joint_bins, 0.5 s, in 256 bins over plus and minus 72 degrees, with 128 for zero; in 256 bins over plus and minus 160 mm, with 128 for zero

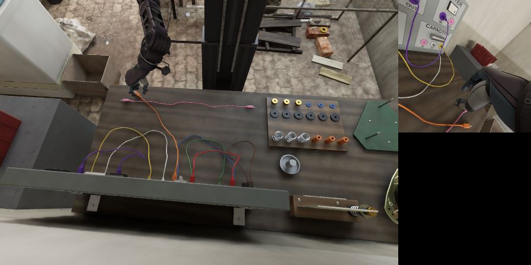R joints -34 31 0 133 -20 -81 84, 286 -335 149, 18 -9 -98, 50 -85 17, 11, tips 13 23 104, 13 56 105, 5 36 62, -8 34 56, -18 33 50. Torso joints 887. Base. Camera 651 -64 739, -36 -6 -93, -9 100 -3

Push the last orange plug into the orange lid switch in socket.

136 98 137 109 100 129 67 33 128 128 128 128 128 128 128 128 128 128 128 128 128 128 128 127 128 128 128
